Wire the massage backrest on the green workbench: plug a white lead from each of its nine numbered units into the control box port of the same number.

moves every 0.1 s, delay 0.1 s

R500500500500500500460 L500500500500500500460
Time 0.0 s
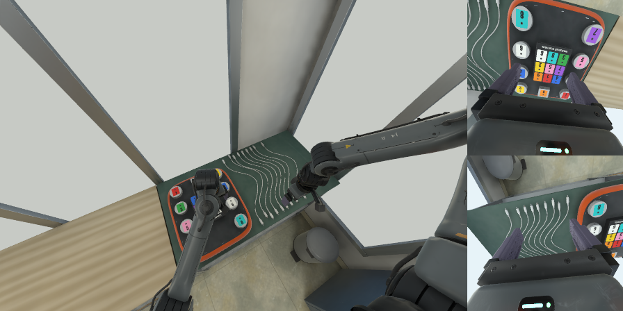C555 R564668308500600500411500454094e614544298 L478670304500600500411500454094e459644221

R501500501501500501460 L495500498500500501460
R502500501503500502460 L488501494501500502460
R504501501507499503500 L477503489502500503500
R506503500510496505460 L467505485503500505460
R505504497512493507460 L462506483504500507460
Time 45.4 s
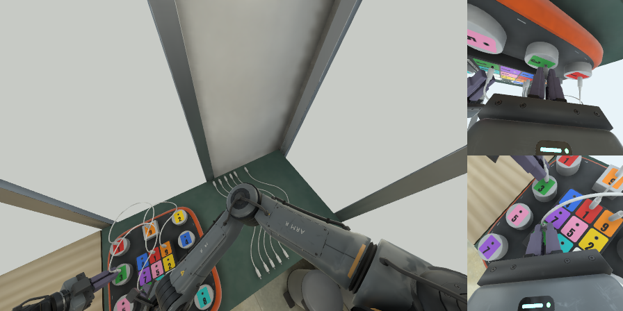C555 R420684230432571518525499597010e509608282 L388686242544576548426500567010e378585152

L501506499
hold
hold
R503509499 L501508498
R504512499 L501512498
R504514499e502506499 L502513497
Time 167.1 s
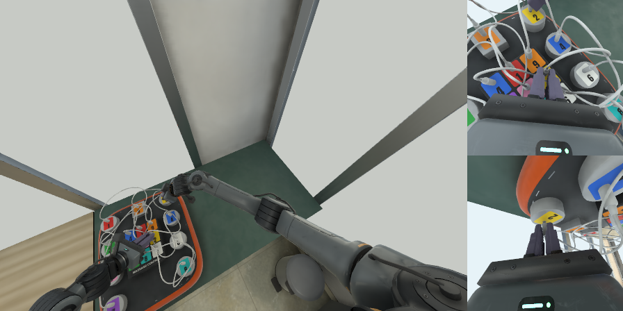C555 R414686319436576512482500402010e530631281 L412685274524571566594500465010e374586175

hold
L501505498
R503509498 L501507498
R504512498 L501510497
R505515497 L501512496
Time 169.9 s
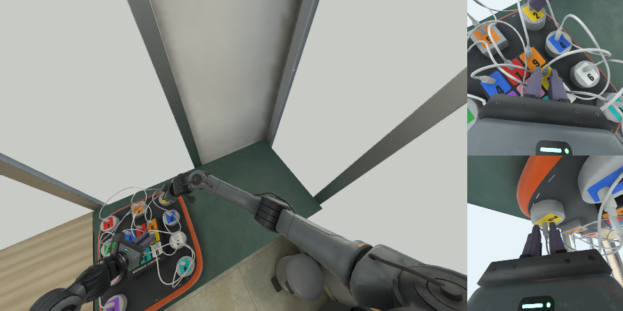C555 R415686319437577511482500402019e530630282 L411685273523572565594501466018e374586174

R514473497 L495474486e499483476
R513465497 L495467487
R512462497 L497463487
R512461494 L499463485
R515464490500500500505 L500466481500500500505
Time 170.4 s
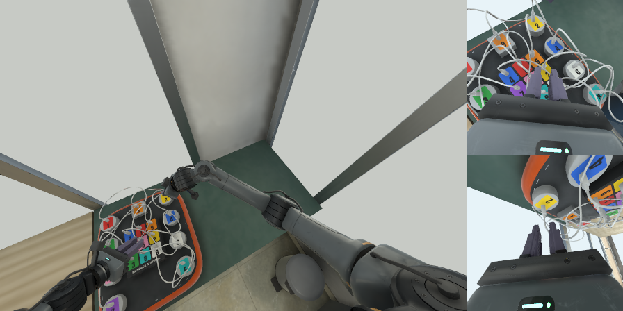C555 R422666317437576512482500402019e537632284 L409666265523572565594501466018e376577157

R521467485 L501468475
R525470482 L501471470
R526478480 L501479468
R526486481e514505500 L501487468
R525494482e521500509 L501494469
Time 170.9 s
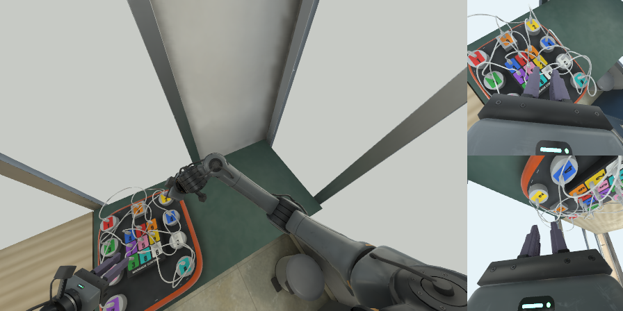C555 R434653308436576512482500402024e541635282 L409653251523572565594501466023e382575138

R523499484e524497513 L501498473
R517501487e520497511 L501500480
R511501491e512497507 L501500487
Re505498503
hold
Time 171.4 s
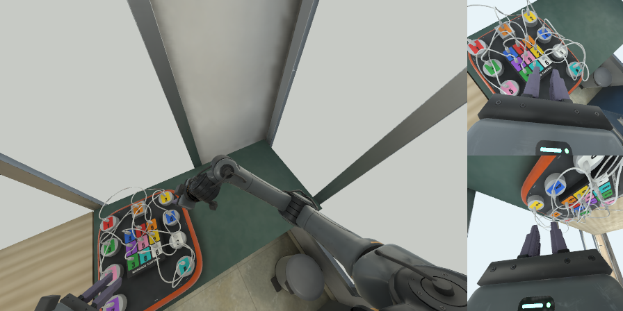C555 R444652302437576512482500402024e552635287 L410652239523572565594501466023e391575123

hold
R500500500
hold
hold
hold
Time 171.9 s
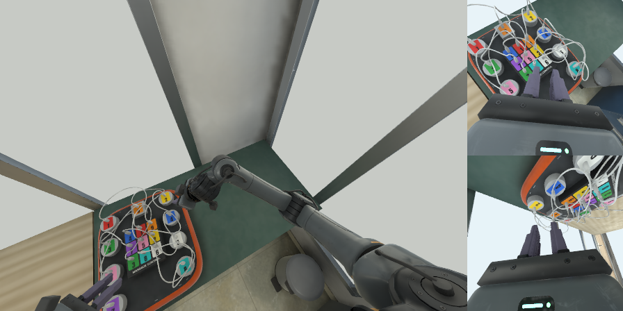C555 R443652302437576512482500402024e552635287 L410652239523572565594501466023e391575123

hold
hold
hold
hold
hold
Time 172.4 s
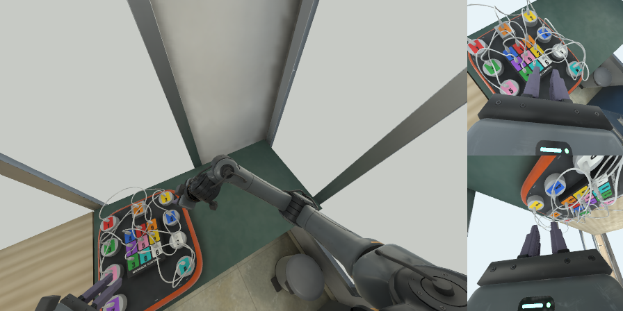C555 R443652302437576512482500402024e552635287 L410652239523572565594501466023e391575123

done
